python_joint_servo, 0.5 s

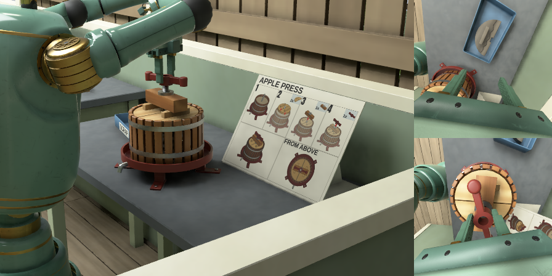R joints 119 11 -99 87 -104 104 -63, 483 -3 1028, -1 -1 -100, 97 26 -1, 40. L joints 106 25 -79 55 135 -132 -15, 632 233 1052, 0 -1 -100, 100 -5 0, 72. Torso joints 275. Base. Camera -470 -1376 1404, 60 74 -32, 78 -63 0
right.servo_j([2.073, 0.189, -1.726, 1.525, -1.812, 1.820, -1.107])
right.gripper.move(0.040)
left.servo_j([1.854, 0.438, -1.373, 0.957, 2.360, -2.303, -0.255])
left.gripper.move(0.072)
torso.move(0.275)
base.move(0.000, 0.000, 0.000)

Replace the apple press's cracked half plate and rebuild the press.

right.servo_j([2.067, 0.182, -1.727, 1.522, -1.815, 1.815, -1.100])
right.gripper.move(0.029)
left.servo_j([1.854, 0.442, -1.374, 0.966, 2.363, -2.303, -0.249])
